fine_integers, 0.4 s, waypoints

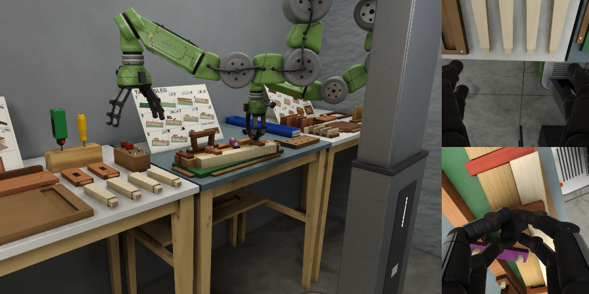R 447 -41 96, 0 -1 -100, -92 39 0, 5, tips 22 -12 143, 18 9 143, -18 9 146, -18 -6 144. L 408 528 244, 0 0 -100, 0 -100 0, 126, tips 18 74 147, 18 -74 147, -18 -74 147, -18 74 147. Base. Camera -467 1020 436, 70 -66 -27, -68 -73 1
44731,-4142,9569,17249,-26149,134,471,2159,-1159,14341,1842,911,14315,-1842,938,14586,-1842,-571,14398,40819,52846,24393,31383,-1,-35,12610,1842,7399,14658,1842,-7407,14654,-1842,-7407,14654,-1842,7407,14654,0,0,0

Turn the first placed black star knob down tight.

44819,-4466,9523,17527,-26037,73,3,2158,-1095,14349,1842,818,14320,-1842,843,14591,-1842,-470,14399,40796,52904,24375,31390,-1,-46,12610,1842,7400,14657,1842,-7408,14653,-1842,-7408,14653,-1842,7407,14654,-21,16,6
